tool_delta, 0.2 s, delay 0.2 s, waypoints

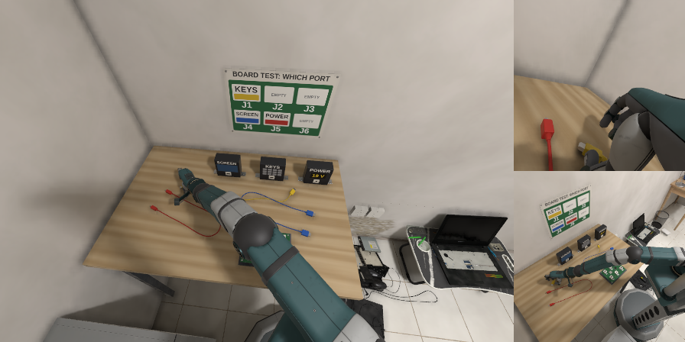R -331 760 552, -44 87 24, -35 -41 84, 24, tips 17 18 106, 17 71 108, 6 43 71. Base. Head 38 51. Camera 783, 0 77 63, 100 0 0

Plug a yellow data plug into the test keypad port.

R504506488500499500494t500506500i500499500m500500502 B500500500 E498500
